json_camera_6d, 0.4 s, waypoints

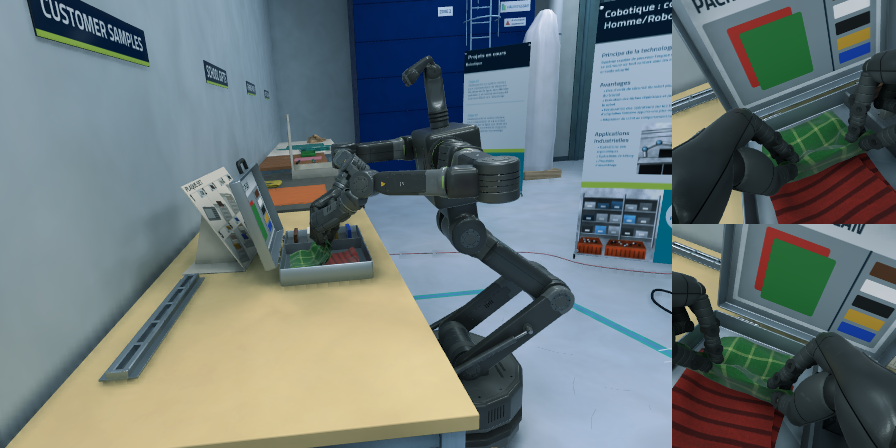R -36 23 1274, 3 99 -12, -100 3 -5, 0, tips 14 35 124, 26 47 125, 8 51 125, -11 43 56, -22 42 51. L -30 49 1176, -1 80 61, 100 -3 6, 0, tips 16 -39 124, 24 -50 126, 8 -51 124, -10 -43 56, -22 -42 51. Base. Camera 1245, -7 -96 -26
{"right": {"position": [-0.036, 0.023, 1.274], "rotation": [0.046, -0.122, -0.992, -0.998, 0.029, -0.050], "gripper": 0.000, "thumb": [0.014, 0.035, 0.124], "index": [0.026, 0.047, 0.125], "middle": [0.008, 0.051, 0.125], "ring": [-0.011, 0.043, 0.056], "little": [-0.022, 0.042, 0.051]}, "left": {"position": [-0.030, 0.049, 1.176], "rotation": [-0.065, -0.605, 0.794, 0.998, -0.033, 0.057], "gripper": 0.000, "thumb": [0.016, -0.039, 0.124], "index": [0.024, -0.050, 0.126], "middle": [0.008, -0.051, 0.124], "ring": [-0.010, -0.043, 0.056], "little": [-0.022, -0.042, 0.051]}, "base": [0.000, 0.000, 0.000]}

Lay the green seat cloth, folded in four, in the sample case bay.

{"right": {"position": [0.015, 0.053, 1.287], "rotation": [0.037, -0.119, -0.992, -0.997, 0.060, -0.044], "gripper": 0.000, "thumb": [0.017, 0.060, 0.114], "index": [0.019, 0.035, 0.119], "middle": [0.005, 0.041, 0.119], "ring": [-0.011, 0.044, 0.055], "little": [-0.022, 0.041, 0.051]}, "left": {"position": [0.022, 0.081, 1.188], "rotation": [-0.078, -0.604, 0.793, 0.997, -0.064, 0.050], "gripper": 0.000, "thumb": [0.018, -0.066, 0.112], "index": [0.020, -0.036, 0.120], "middle": [0.005, -0.040, 0.119], "ring": [-0.010, -0.043, 0.056], "little": [-0.021, -0.041, 0.052]}, "base": [0.000, 0.000, 0.000]}
